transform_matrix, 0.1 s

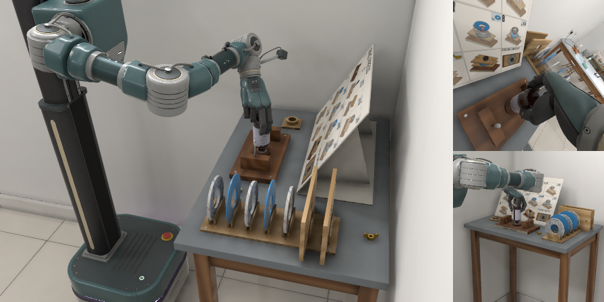R 558 16 890, 1 -1 -100, 51 -86 2, 39, tips 14 19 124, 23 73 125, 5 73 125, -10 43 56, -22 41 51. Base. Camera 842 -1022 1540, -29 77 -56, 95 32 -5
matrix: 0.860 0.510 0.011 0.558 0.510 -0.860 -0.013 0.016 0.003 0.017 -1.000 0.890; gripper: 0.039; thumb: 0.014 0.019 0.124; index: 0.023 0.073 0.125; middle: 0.005 0.073 0.125; ring: -0.010 0.043 0.056; little: -0.022 0.041 0.051
base: 0.000 0.000 0.000

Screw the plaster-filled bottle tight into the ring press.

matrix: 0.916 0.402 0.014 0.558 0.402 -0.915 -0.020 0.016 0.005 0.024 -1.000 0.890; gripper: 0.024; thumb: 0.019 0.053 0.114; index: 0.021 0.054 0.120; middle: 0.005 0.056 0.119; ring: -0.010 0.042 0.056; little: -0.021 0.041 0.052
base: 0.000 0.000 0.001
